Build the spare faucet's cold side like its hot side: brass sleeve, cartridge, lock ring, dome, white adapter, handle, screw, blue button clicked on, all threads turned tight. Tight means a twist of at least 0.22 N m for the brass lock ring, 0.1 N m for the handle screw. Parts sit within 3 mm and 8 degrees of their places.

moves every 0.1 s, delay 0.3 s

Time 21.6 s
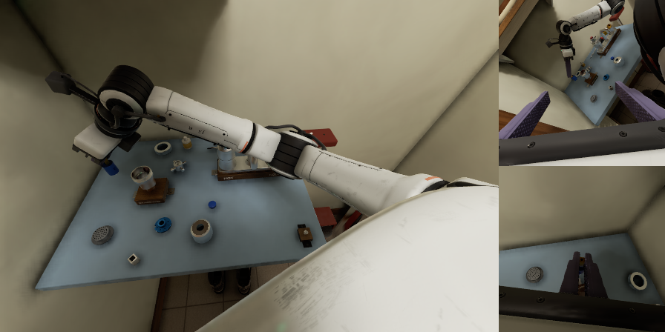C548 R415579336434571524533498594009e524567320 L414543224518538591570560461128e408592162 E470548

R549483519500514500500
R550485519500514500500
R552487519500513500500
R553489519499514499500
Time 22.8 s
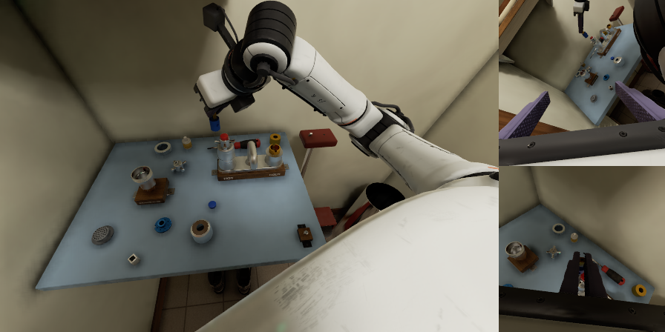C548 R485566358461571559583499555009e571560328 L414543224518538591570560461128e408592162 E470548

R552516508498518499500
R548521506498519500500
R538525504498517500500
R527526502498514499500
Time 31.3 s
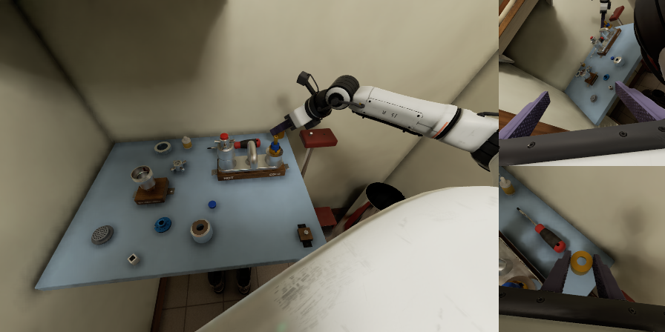C548 R527599385457577548575501566042e612549305 L414543224518538591570560461128e408592162 E470548

R505467460
R500472458500502501500
R495482460501502501500
R492491465502502501500e505484486
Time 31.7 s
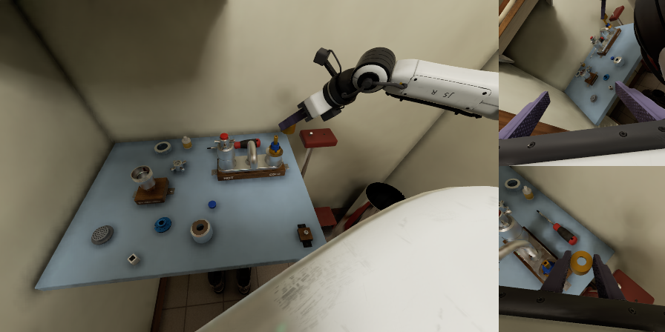C548 R530585370459577548576501565042e620532296 L414543224518538591570560461128e408592162 E470548

R491499473502502502500e502492492
R492504482503501502500e501497496
R495504491e500500499
hold
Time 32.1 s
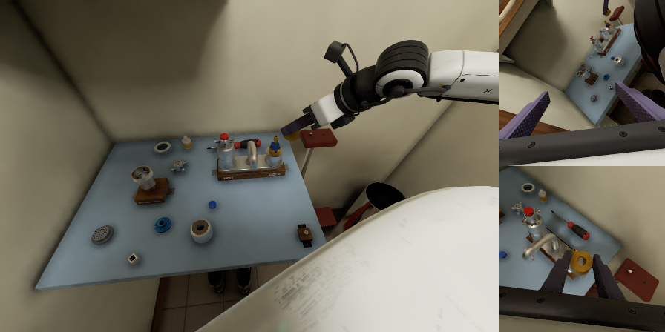C548 R527580355459575552579500562042e623523289 L414543224518538591570560461128e408592162 E470548

hold
hold
R494500509500501500500
R488500517
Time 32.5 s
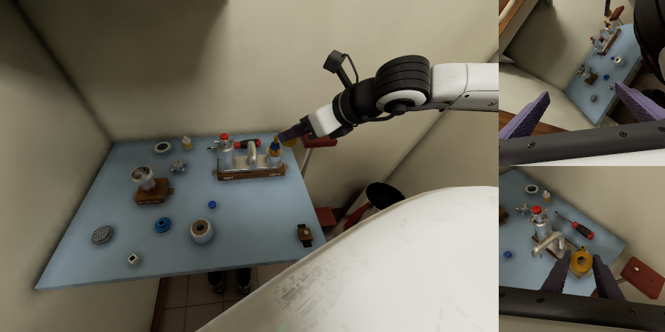C548 R526581353459574553579500562042e623523289 L414543224518538591570560461128e408592162 E470548

R486501519
R487501516
R491503512
R495505508
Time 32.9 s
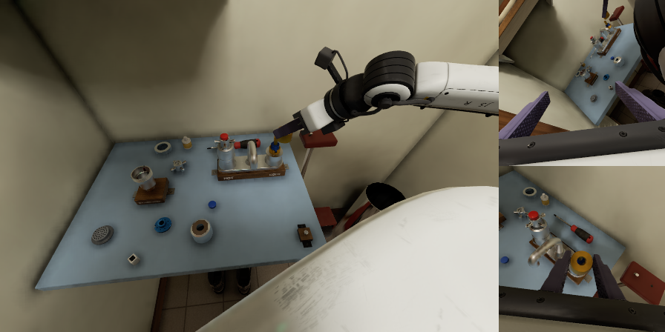C548 R521581359459574553579500561042e620533296 L414543224518538591570560461128e408592162 E470548

R497506503
R499506500
R500507499
R501508500
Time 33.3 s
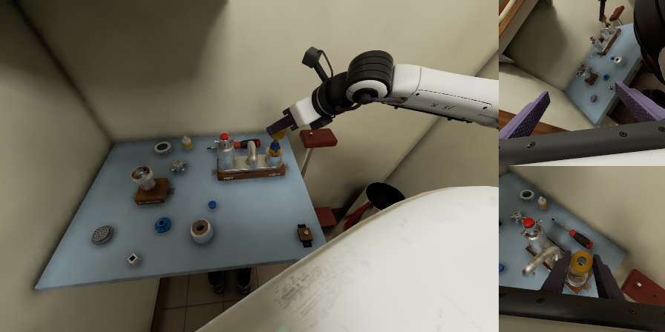C548 R519583362459574553579500561042e617540301 L414543224518538591570560461128e408592162 E470548

R500509500
R500511500
R500510500
R500508500
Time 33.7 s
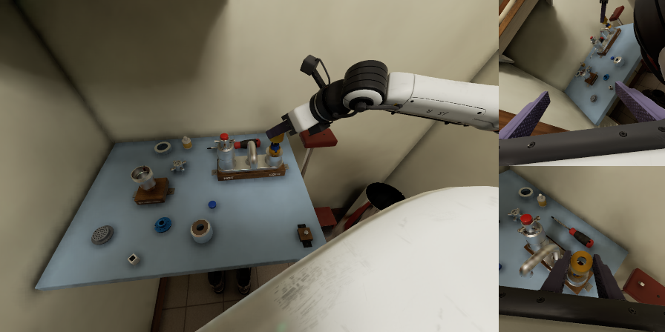C548 R519588362459574553579500561042e617540301 L414543224518538591570560461128e408592162 E470548

R500506500
R500506500
R500507499
R500507499
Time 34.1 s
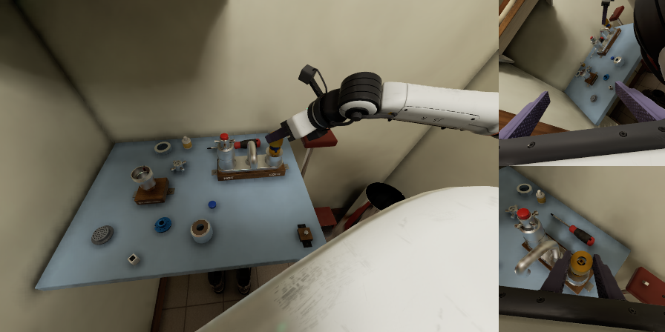C548 R519591362459574553579500561042e617540301 L414543224518538591570560461128e408592162 E470548

R500506499
R500506500
R500507500
R500507500
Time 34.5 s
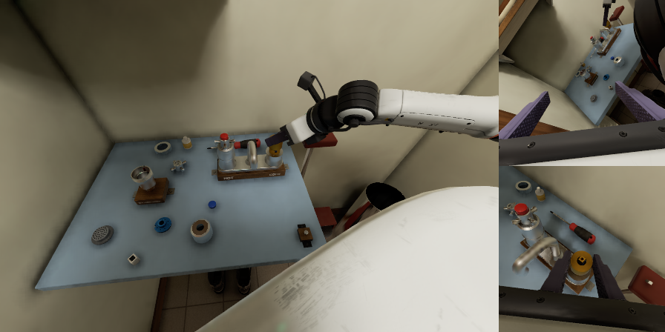C548 R519594362459574553579500561042e617541300 L414543224518538591570560461128e408592162 E470548

R500505500
hold
hold
R501501500500500500513
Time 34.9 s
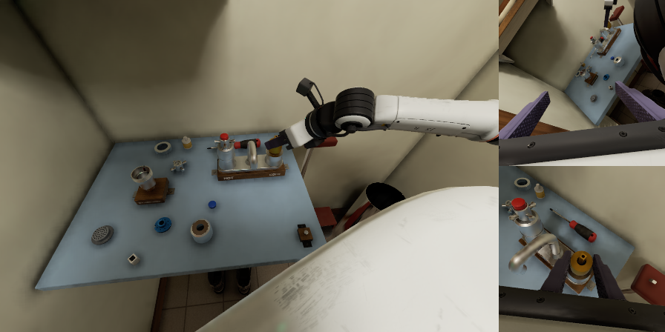C548 R519596362459574553579500561042e617541301 L414543224518538591570560461128e408592162 E470548

hold
hold
hold
hold
hold
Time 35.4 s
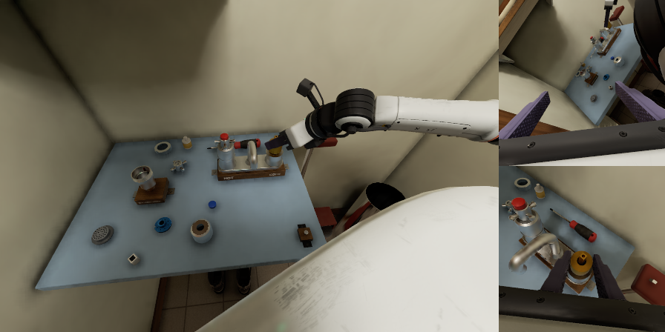C548 R519596362459574553579500561042e617541300 L414543224518538591570560461128e408592162 E470548

R499500501498497498500
R499501501494491495500
R498501500492487493500
R499501499492486491500
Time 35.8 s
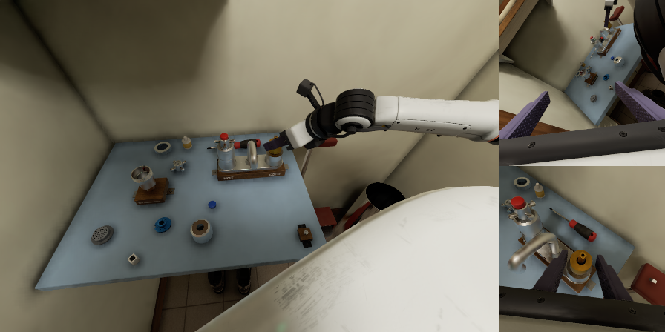C548 R519597362459575552578500563055e617542301 L414543224518538591570560461128e408592162 E470548

R500501499492486491500
R500501499492486491500
R500501498493486490500
R500501498494486490500
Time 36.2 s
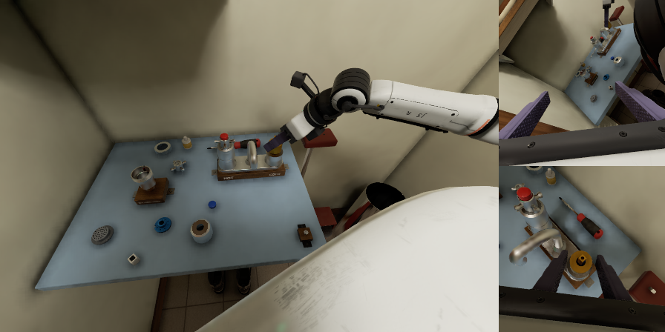C548 R518597362460584535566500576055e612548306 L414543224518538591570560461128e408592162 E470548

R501501499495486489500
R501502499495486489500
R501501499496487489500
R502501499496487489500
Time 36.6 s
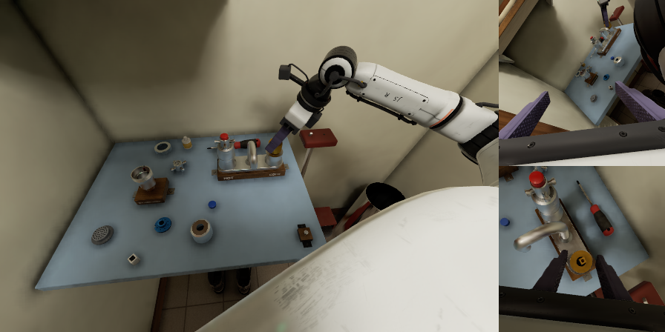C548 R519598361467593518547500588055e602554314 L414543224518538591570560461128e408592162 E470548

R502501499497486488500
R502502499498486488500
R502501500498487488500e478494513
R502501500499487488500e482487512
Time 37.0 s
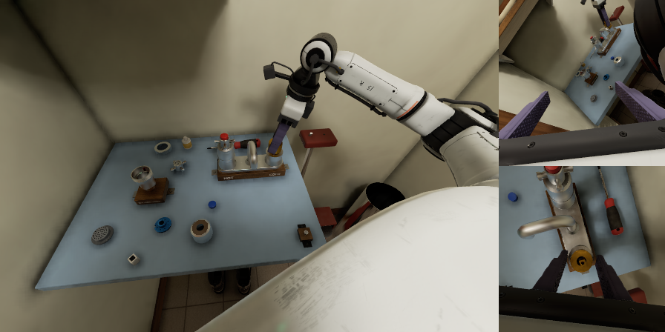C548 R519598361481598505527500596055e592556321 L414543224518538591570560461128e408592162 E470548

R501501500500489491500
Re495493504
hold
hold
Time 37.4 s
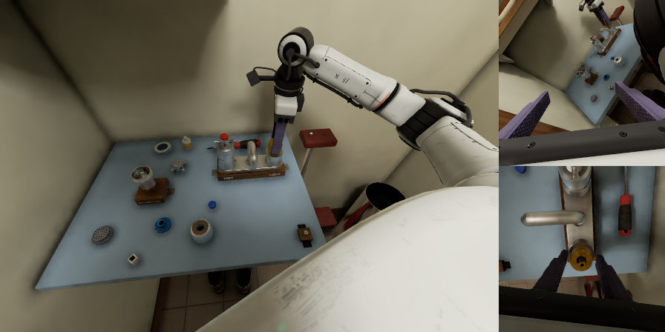C548 R520599360499600500505500600055e584552325 L414543224518538591570560461128e408592162 E470548

hold
R500500500500500500474
hold
Re501497500
R500500499
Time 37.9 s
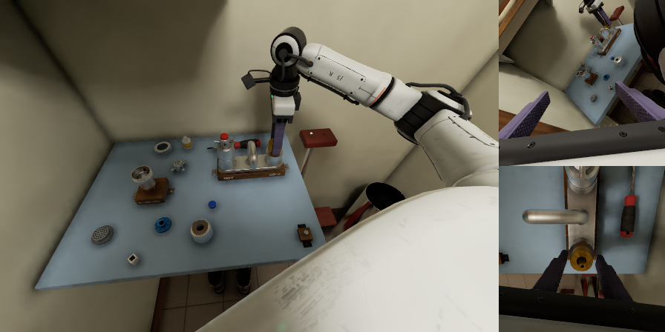C548 R520599360500600500504500600055e584551326 L414543224518538591570560461128e408592162 E470548

hold
hold
hold
hold
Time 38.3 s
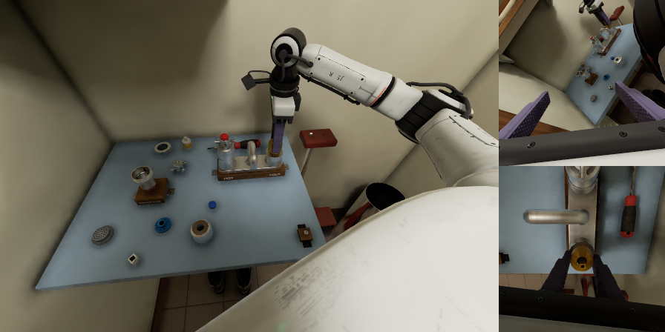C548 R520599360500600500504500600042e584551326 L414543224518538591570560461128e408592162 E470548

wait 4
R501500499500523500500
R501500499500546500500e503494500
R501500499500553500500
R501500499500553500500
R501500499500554500500
R501500499500554500500
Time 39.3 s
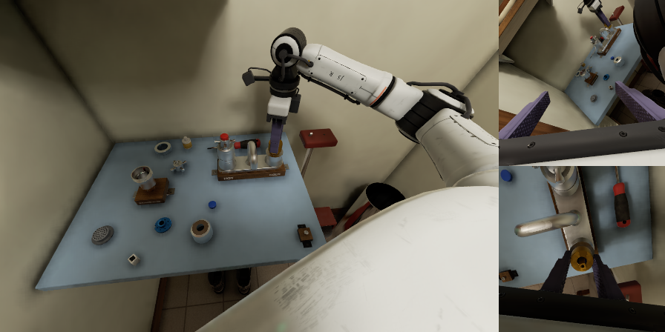C548 R520599360500600500547500588042e585549326 L414543224518538591570560461128e408592162 E470548

R501500499500554500500
R501500499500554500500
R501500499500554500500
R501500499500554500500e501498500
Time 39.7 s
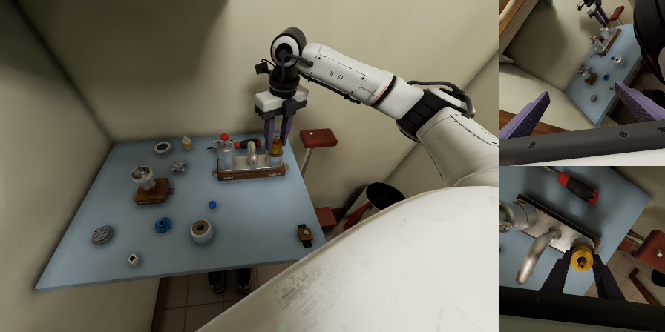C548 R520599360500600500596500526042e584550326 L414543224518538591570560461128e408592162 E470548

R501500499500553500500e504492500
R501500499500553500500
R501500499500554500500
R501500499500554500500
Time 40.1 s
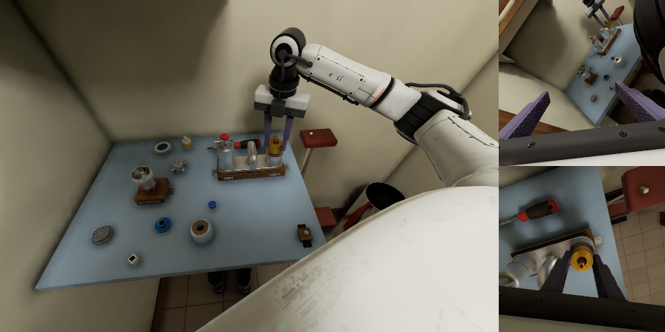C548 R520599360500600500579500439042e584550326 L414543224518538591570560461128e408592162 E470548

R501500499500554500500
R501500499500550500510
R501500499500531500500
R501500499500511500500
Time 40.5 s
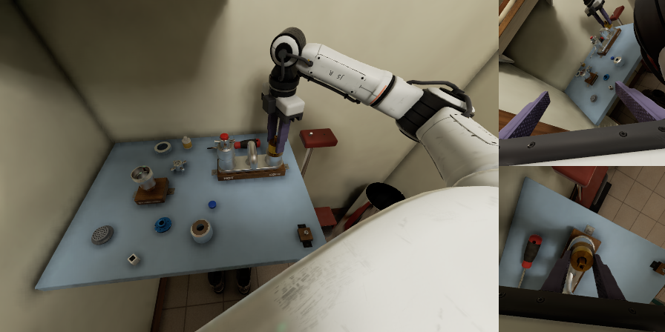C548 R520599360500600500520500402042e584550326 L414543224518538591570560461128e408592162 E470548

hold
hold
hold
hold
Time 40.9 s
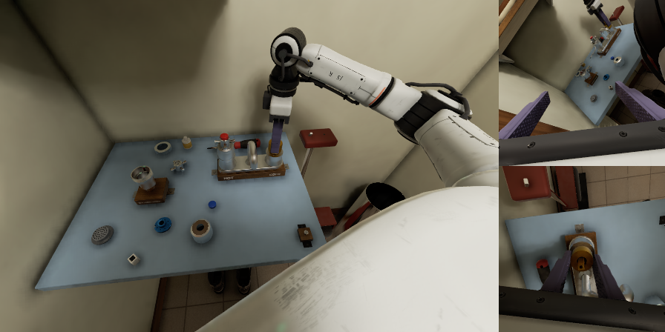C548 R520599360500600500482500402052e584551326 L414543224518538591570560461128e408592162 E470548

hold
R500500500500477500500
R500500500500454500500
R500500500500447500500
R500500500500447500500
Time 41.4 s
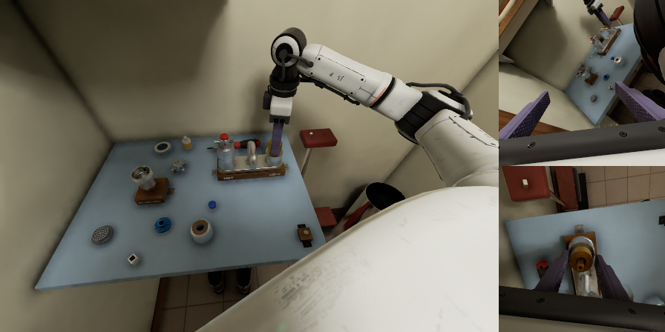C548 R520599360500600500506500400052e584551326 L414543224518538591570560461128e408592162 E470548

R500500501501446500500
R500500501501446500500
R500500500500446500500
R500500500499446500500
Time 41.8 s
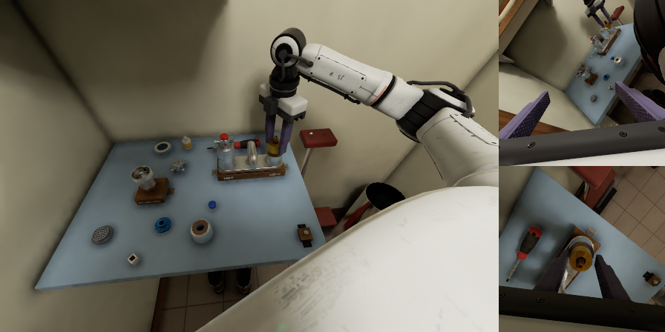C548 R520599360500600500571500429052e584550326 L414543224518538591570560461128e408592162 E470548

R500500500500447500500e502495500
R500500500500447500500
R500500500500446500500
R499500500500446500500
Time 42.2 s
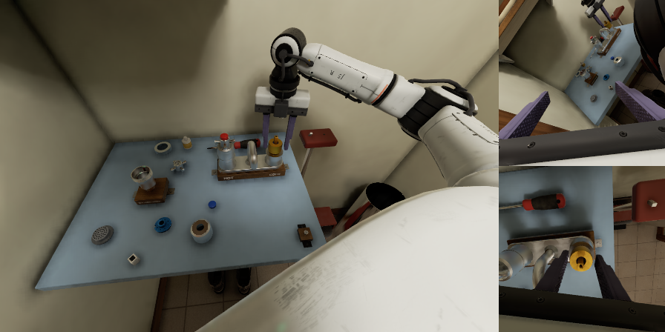C548 R520599360500600500600500504052e585548326 L414543224518538591570560461128e408592162 E470548

R500500500500446500500
R500500500500446500500
R500500500500446500500
R500500500500446500500
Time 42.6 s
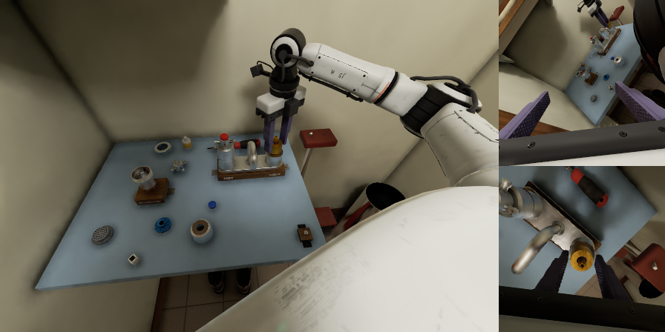C548 R520599360500600500556500583052e585547326 L414543224518538591570560461128e408592162 E470548

R500500500500447500500
R500500500500447500500
R500500500500446500500
R501500500500446500500
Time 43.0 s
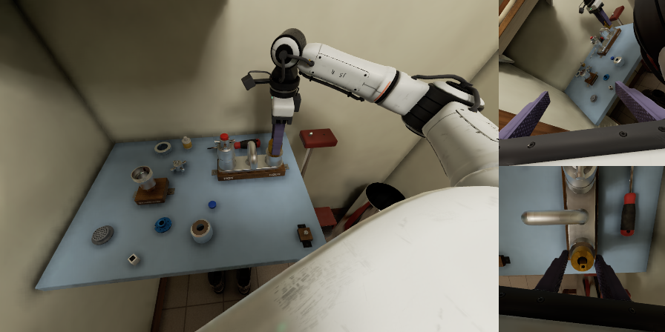C548 R520599360500600500488500599052e585547326 L414543224518538591570560461128e408592162 E470548

R500500500500446500500
R500500500500446499500
R500500500500447499500
R500500500500447500500
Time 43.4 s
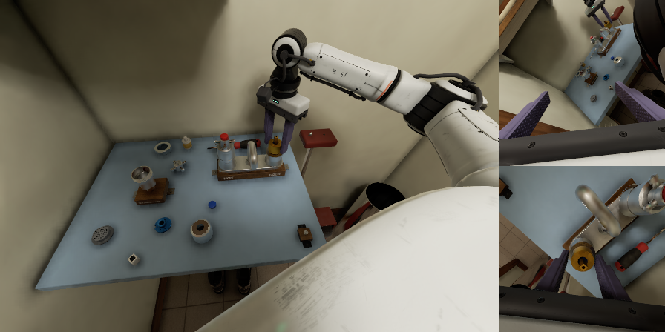C548 R520599360499600500418499558052e586546326 L414543224518538591570560461128e408592162 E470548

R500500500500446500500
R500500500500446500500
R500500500500446500500e499496501
R500500500500450499500
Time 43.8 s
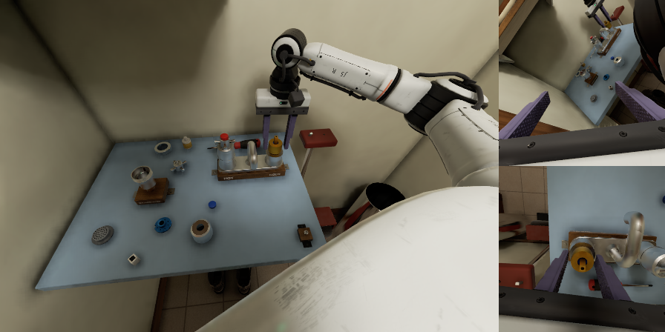C548 R520599360500600500402500479052e586546326 L414543224518538591570560461128e408592162 E470548

R500500500500470500500
R500500500500490500500
hold
R500500500500500500477
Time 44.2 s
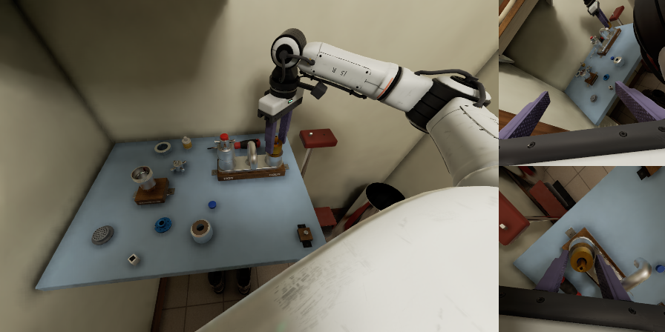C548 R520599360500600500438500422052e586545326 L414543224518538591570560461128e408592162 E470548

hold
hold
hold
hold
hold
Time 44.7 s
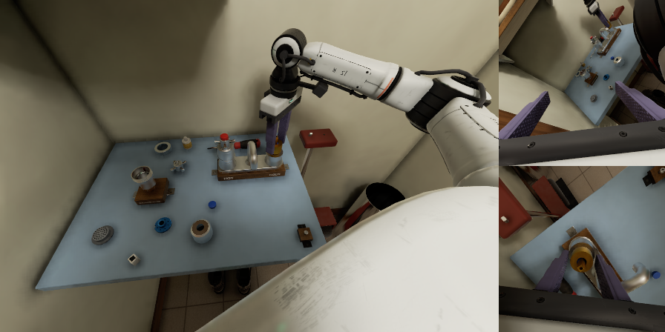C548 R520599360500600500438500422044e586545326 L414543224518538591570560461128e408592162 E470548

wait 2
R500500500500523500500
R500500500500546500500
R500500500500553500500
R500500500500553500500
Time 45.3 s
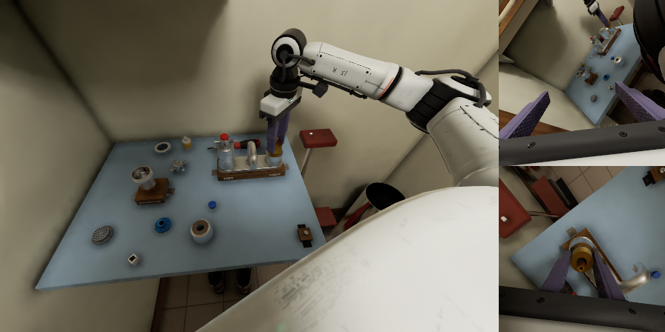C548 R520599360500600500421500439042e586545326 L414543224518538591570560461128e408592162 E470548

R500500500500554500500
R501500500500554500500
R501500500500554500500
R501500500500554500500e501498500
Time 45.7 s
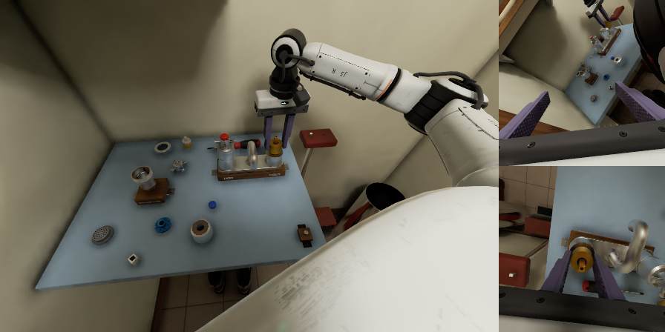C548 R520599360500600500400500506042e586546326 L414543224518538591570560461128e408592162 E470548

R501500500500554500500
R502500500500554500500
R502500500500553500500
R502500500500553500500
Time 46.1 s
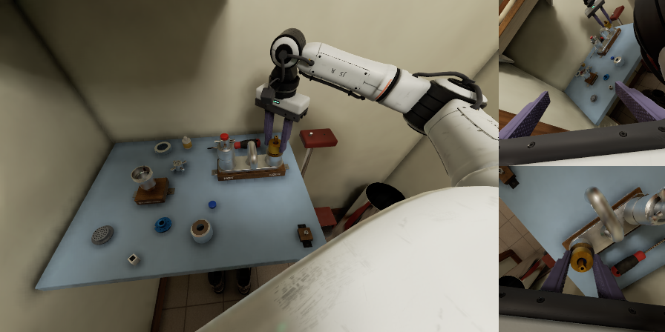C548 R520599360500600500437500578042e585546326 L414543224518538591570560461128e408592162 E470548

R502500500500554500500
R502500499500554500500
R502500499500554500500
R502500499500554500500
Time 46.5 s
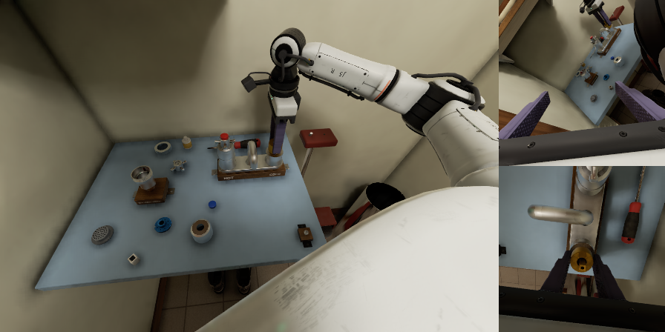C548 R520599360500600500514500599042e585547326 L414543224518538591570560461128e408592162 E470548

R502500499499554500500
R502500498499554500500
R502500498499553500500
R501500498499553500500
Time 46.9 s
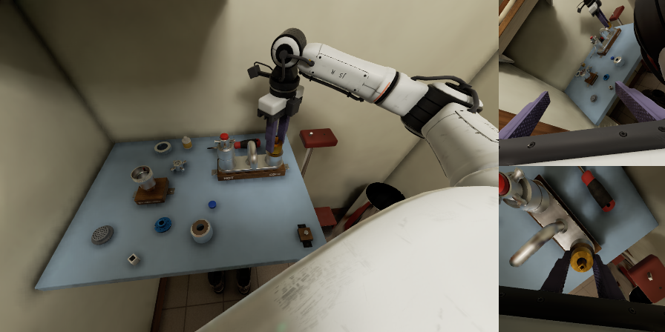C548 R520599360499600501583500556042e585548326 L414543224518538591570560461128e408592162 E470548

R501500498499554500500
R501500498499554500500
R501500498499553500500e500500500
R501500498499553500500
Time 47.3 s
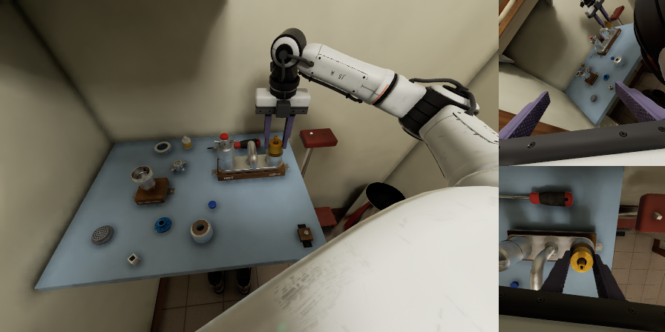C548 R520599360500600501597500478042e585549326 L414543224518538591570560461128e408592162 E470548

R500500498500554500500
R500500498500554500500
R500500499500553501500
R500500499500550501510
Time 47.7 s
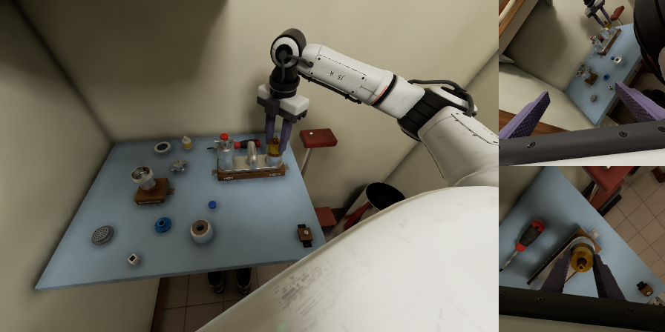C548 R520600360500600500540500408042e584550326 L414543224518538591570560461128e408592162 E470548

R500500499500531500509
R500500499500510500500
hold
R500500499500500500500
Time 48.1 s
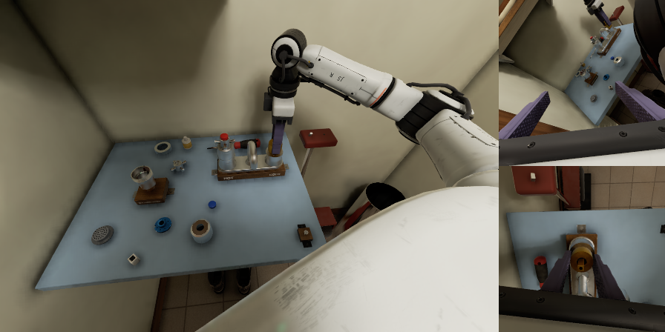C548 R520600360500600500484500401042e584551326 L414543224518538591570560461128e408592162 E470548

hold
hold
hold
R500500501500477500500
R500500501500454500500
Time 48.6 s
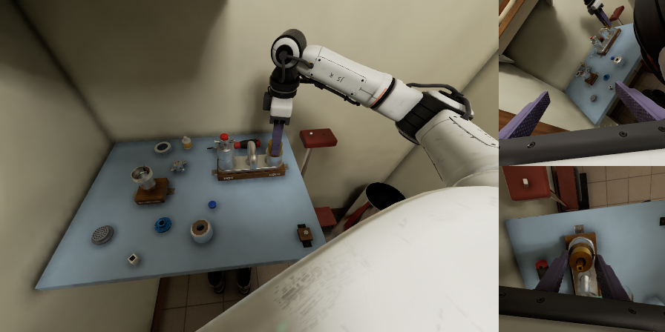C548 R520600360500600500483500401051e584551325 L414543224518538591570560461128e408592162 E470548

R500500500500447500500
R500500500500446500500
R500500500500446500500
R500500500500447500500
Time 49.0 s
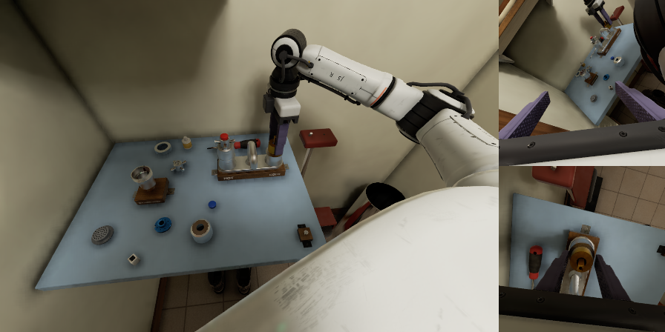C548 R520600360500600500537500407051e584550326 L414543224518538591570560461128e408592162 E470548

R500500500500447500500
R500500500500446500500
R500500500500446500500
R500500500500446500500e502495500
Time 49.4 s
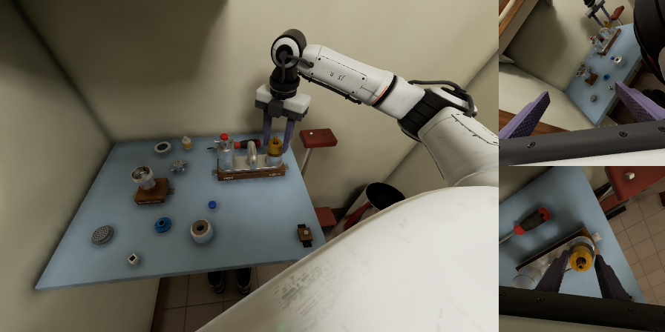C548 R520600360500600500593500464051e585549326 L414543224518538591570560461128e408592162 E470548

R500500500500446500500
R499499500500446500500
R500500500500447500500
R500500500500447500500
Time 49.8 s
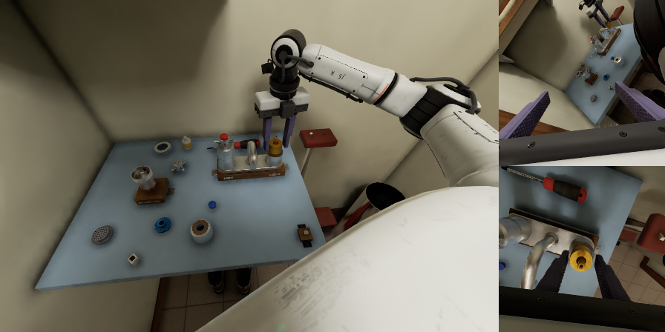C548 R520600360500600500589500545051e585548326 L414543224518538591570560461128e408592162 E470548

R500500500500446500500
R500500500500446500500
R500500500500446500500
R500500500500447500500
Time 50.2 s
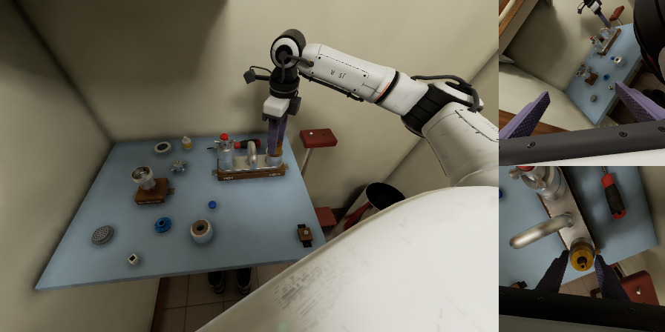C548 R520600360500600500527500596051e585547326 L414543224518538591570560461128e408592162 E470548

R500500500500447500500
R500500500500446500500
R500500500500446500500
R500500500500447500500
